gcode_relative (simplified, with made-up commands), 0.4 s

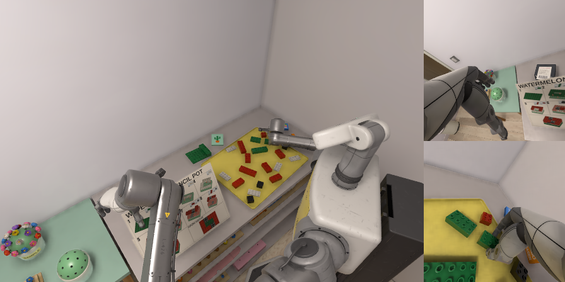R 366 -651 827, 0 0 -100, 20 -98 0, 18, tips 15 27 134, 16 74 135, 7 47 80, -11 43 72. L 606 296 1239, 0 0 -100, -100 0 0, 104, tips 9 10 133, 25 -112 135, 6 -113 135, -11 -113 131. Base. Camera 198 563 1913, 31 -67 -68, -91 -41 -1

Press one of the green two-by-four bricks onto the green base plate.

T1 G91 G1 X1.1 Y1.1 Z13.2 A0.0 B0.0 C0.0 S0.1
T1 M100 (thumb) 1.6 12.7 -2.7
T1 M100 (index) 2.0 -12.6 -2.6
T1 M100 (middle) 0.0 -0.1 -3.2
T1 M100 (ring) 0.0 1.0 -3.1
